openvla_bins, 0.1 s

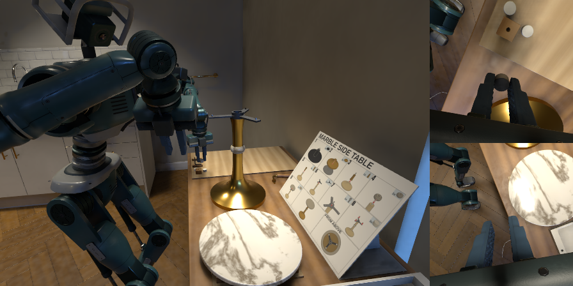R -84 11 513, 6 71 70, 100 -2 -7, 21. L -62 73 1097, 5 94 35, 93 -17 31, 19. Base. Camera 559, -4 -94 -35

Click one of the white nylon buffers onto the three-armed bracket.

128 128 128 128 128 128 48 130 113 115 128 128 128 0 128 128 128
